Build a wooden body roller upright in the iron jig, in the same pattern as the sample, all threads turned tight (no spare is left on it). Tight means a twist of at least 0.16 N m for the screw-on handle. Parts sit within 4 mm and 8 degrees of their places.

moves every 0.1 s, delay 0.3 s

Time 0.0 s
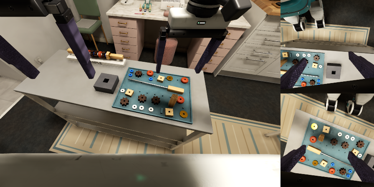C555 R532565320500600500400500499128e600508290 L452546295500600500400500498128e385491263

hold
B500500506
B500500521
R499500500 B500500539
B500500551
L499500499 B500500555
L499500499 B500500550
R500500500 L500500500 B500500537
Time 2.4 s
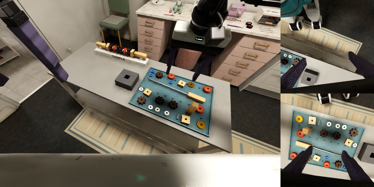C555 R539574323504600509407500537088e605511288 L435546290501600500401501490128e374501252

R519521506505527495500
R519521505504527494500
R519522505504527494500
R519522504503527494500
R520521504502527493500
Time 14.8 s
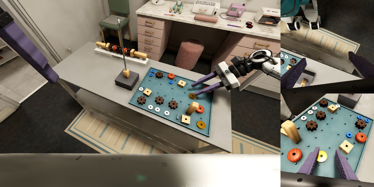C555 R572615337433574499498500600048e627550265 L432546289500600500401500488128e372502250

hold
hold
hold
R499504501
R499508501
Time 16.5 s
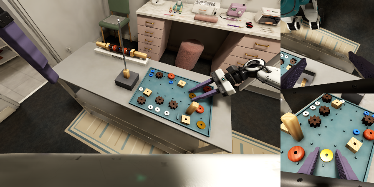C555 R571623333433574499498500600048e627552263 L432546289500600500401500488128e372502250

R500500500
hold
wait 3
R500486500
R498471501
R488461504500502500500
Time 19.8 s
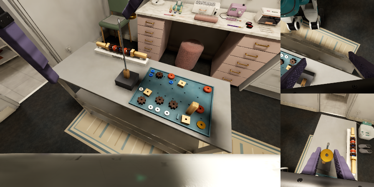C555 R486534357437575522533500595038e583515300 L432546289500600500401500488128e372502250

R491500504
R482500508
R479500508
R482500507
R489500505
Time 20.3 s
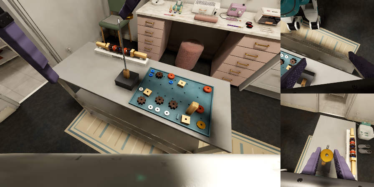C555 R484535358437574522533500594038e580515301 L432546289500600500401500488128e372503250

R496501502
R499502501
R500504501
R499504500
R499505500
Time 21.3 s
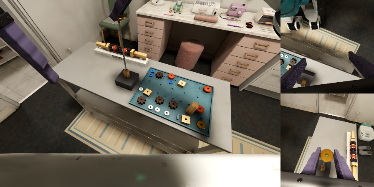C555 R476537361437574522533499594038e573515303 L432546289500600500401500488128e372502250

R500512500
R500525500
R500535500
R500539500
R500542500
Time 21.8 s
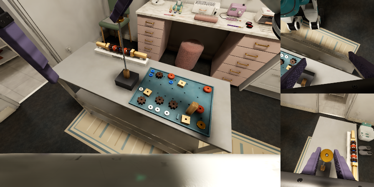C555 R476540362437574522533499594038e573516303 L432546289500600500401500488128e372503250

R500542500
R500543500
R501542500
R501542500
R500542499
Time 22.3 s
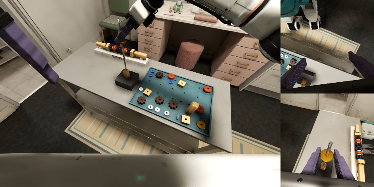C555 R475561362437574522533499594038e578528304 L432546289500600500401500488128e372503250

R500542500e501518499
R500542500e501517498
R501538500
R500532500
R500523500
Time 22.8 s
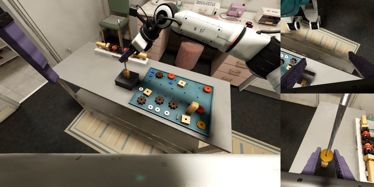C555 R475584361437574522533500594038e579539303 L432546289500600500401500488128e372503250

R500515499500500500510
hold
hold
R500500500
hold
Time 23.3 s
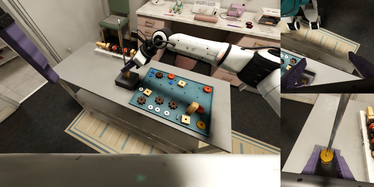C555 R476600361437574522533500594038e579547302 L432546289500600500401500488128e372503250

hold
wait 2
R511499496
R524498492500500500497
R534498490
R537499488499500500500
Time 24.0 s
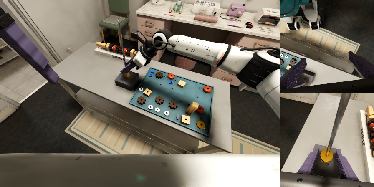C555 R476601361437574522533500594048e579547302 L432546289500600500401500488128e372503250

R542503491499502500500
R546508495499504500500
R549511497499505500500
R550512498500505500500
R549512499500505500500
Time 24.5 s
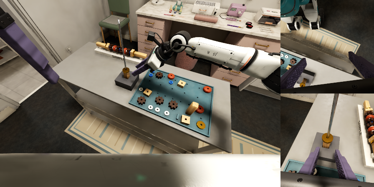C555 R494600357437574524535500594045e596547296 L432546289500600500401500488128e372503250

R549512499499505500500
R549512499499505500500
R550512499500506500500e523498475
R550512499500506499500e522496474
R549512499500505500500e518498476
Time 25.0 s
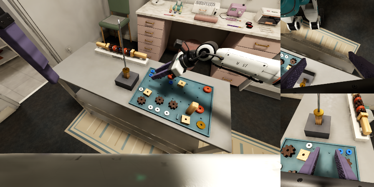C555 R520606356440574529544500590045e613549283 L432546289500600500401500488128e372503250

R548512499500505500500
R546511499500505500500
R537509499500504500500
R526507499500503500500
R514504500
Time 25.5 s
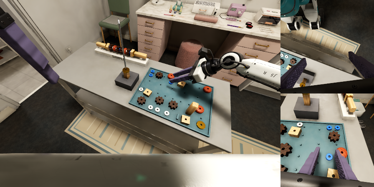C555 R550613356443574536554500584045e626548267 L432546289500600500401500488128e372503250

R505501500500501499500
hold
hold
R500504500
R500508499
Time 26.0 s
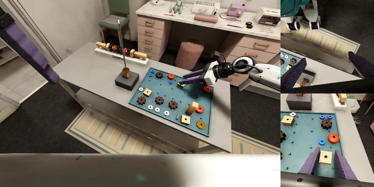C555 R560616356445574538557500582045e628548264 L432546289500600500401500488128e372503250

R499511499
R499512500500501500500
R500513500
R501512500
R500507500
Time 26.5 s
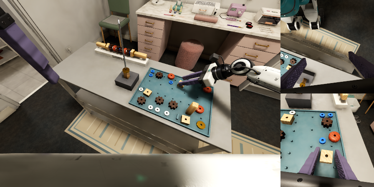C555 R559619356445574538557500582045e627549264 L432546289500600500401500488128e372503250

hold
R500500500
R500500500500500500460
R500500500500500500460
R500500500500500500460
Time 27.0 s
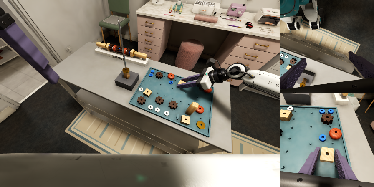C555 R559623356446574539558500582045e627551264 L432546289500600500401500488128e372503250

hold
R500500500500500500490
R500500500500500500490
R500500500500500500490
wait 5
R500485500
R498470500
R488459501500498500500
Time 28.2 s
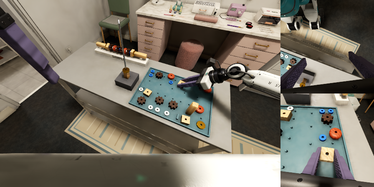C555 R559623356446574539558500582037e627551264 L432546289500600500401500488128e372503250

R477456502499497500500
R469455502499496500500
R465456502500496500500e492486518
R464457502500496500500
R464457502500495501500
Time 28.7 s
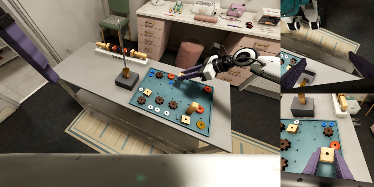C555 R551603356444575537555500584037e627545267 L432546289500600500401500488128e372503250

R464457502500495501500
R464457502500496500500
R464457502500496500500
R464457503500496501500
R464457502500496501500
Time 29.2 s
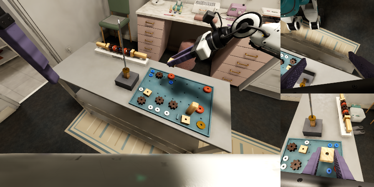C555 R533581357441574532548500588037e621539276 L432546289500600500401500488128e372503250

R464457502501496500500
R464457502501496500500e473476521
R464457502500496500500
R464457502500496500500
R464458502501496500500
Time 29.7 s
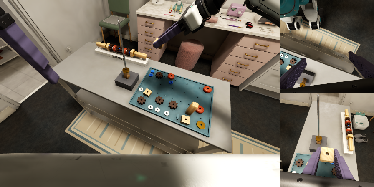C555 R514558357439574528541500591037e609530289 L432546289500600500401500488128e372503250

R463463504501496500500
R461471504500497501500
R461484505500498501500
R464494506
R469502507
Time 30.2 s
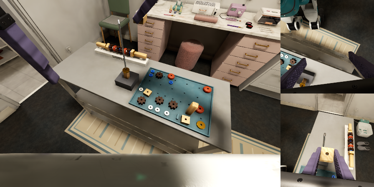C555 R494536358437575523534500594037e591517298 L432546289500600500401500488128e372503250

R475505506
R486504504
R496501501
hold
hold
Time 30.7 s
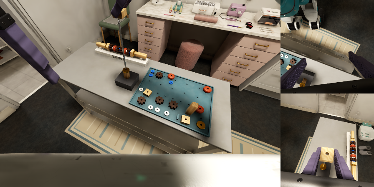C555 R477535361437574522533500594037e574514302 L432546289500600500401500488128e372503250

R499501500
R499501501
R499502501
R499504501
R499505500
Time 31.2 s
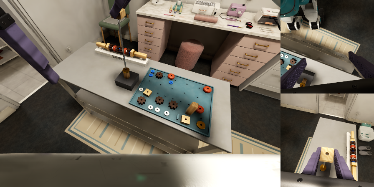C555 R476535361437574522533500594037e573514302 L432546289500600500401500488128e372503250

R499504500
R500504501
R500505501
hold
R500501500
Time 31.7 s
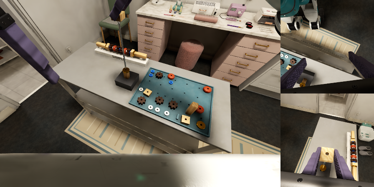C555 R476537362437574522533500594037e573515303 L432546289500600500401500488128e372503250

hold
hold
R500514500
R500529500
R500540500
R500544500
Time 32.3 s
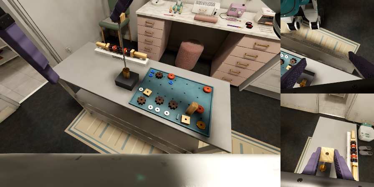C555 R476539362436574522533500594037e573516303 L432546289500600500401500488128e372503250

R500547499
R500548500
R501547500
R500547500e505519499
R500547500
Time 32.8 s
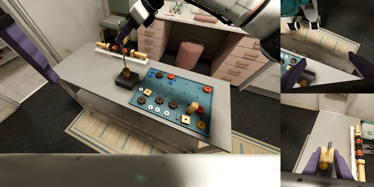C555 R476562361437574522533500594037e578526304 L432546289500600500401500488128e372503250

R500546500
R501544500
R501539500
R500529500
R500517500500500499510
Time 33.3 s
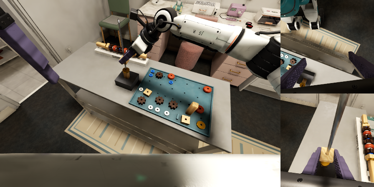C555 R476587362436574522533500594037e580538303 L432546289500600500401500488128e372503250

R500508500
hold
hold
hold
hold
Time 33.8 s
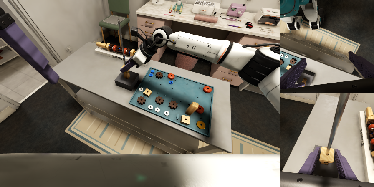C555 R476598362437575522533500594047e579545303 L432546289500600500401500488128e372503250

R512499495
R525498491500500500486
R536498491500502501500
R538501494500504501500
R533507505500510500500
R526513516499515499500
R522515522499518500500
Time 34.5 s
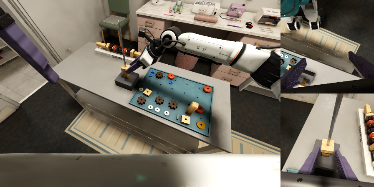C555 R485598359437574523534500594047e589545300 L432546289500600500401500488128e372503250

R523515523500518500500
R523515523500518500500
R523515523500519500500
R522515522500519499500
R522514522500518499500
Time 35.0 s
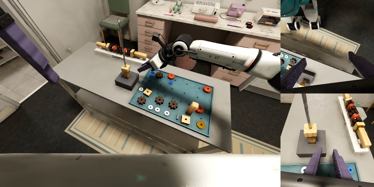C555 R501605368446574540560500580033e597546296 L432546289500600500401500488128e372503250

R522514522501518500500
R522514520501517500500
R518511516500514500500
R513508512500510500500
R507504506500506500500
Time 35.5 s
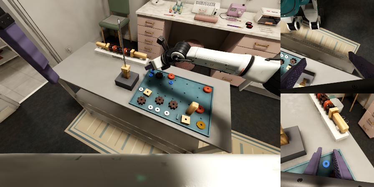C555 R512612379462574555582500557033e595549296 L432546289500600500401500488128e372503250

R502501502
hold
hold
R500504500e499499501
R501509500e499500501
